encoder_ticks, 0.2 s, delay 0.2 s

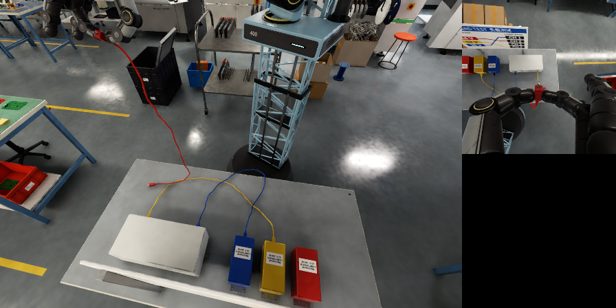R joints 24 16 21 107 -2 31 63, 770 -45 1552, 45 5 -89, 37 -92 13, 10, tips 0 -19 158, 30 94 177, 0 14 160, -30 94 176. Torso joints 898. Base. Camera 947 441 1712, -48 -40 -78, -62 78 -2
2317,2235,2290,3262,2030,2404,2766,10,0,-19,158,30,94,177,0,14,160,-30,94,176,898,0,0,2048

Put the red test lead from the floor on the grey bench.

2305,2282,2341,3301,2035,2418,2657,0,0,-16,156,30,95,176,0,7,156,-30,95,176,898,0,0,2048
